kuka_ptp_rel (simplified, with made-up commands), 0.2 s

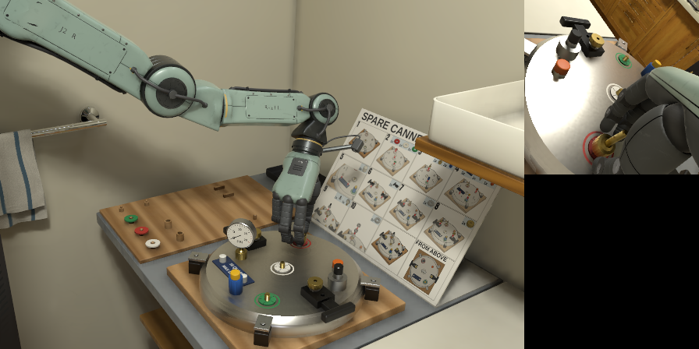R joints 57 48 35 -25 -110 136, 313 -538 81, 0 0 -100, -96 28 0, 31, tips 20 31 148, 31 81 150, 8 81 149, -14 48 79. Torso joints 725. Base. Camera -764 -607 696, 90 13 -41, 15 -99 3

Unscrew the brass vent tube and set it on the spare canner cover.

PTP_REL {A1 -0.14, A2 -0.09, A3 0.09, A4 -0.15, A5 0.07, A6 -0.30}
GRIP(23.1)
SET_thumb({thumb_x -0.2, thumb_y 4.7, thumb_z 0.0})
SET_index({index_x 0.0, index_y -4.2, index_z 0.0})
SET_middle({middle_x 0.3, middle_y -3.2, middle_z 0.3})
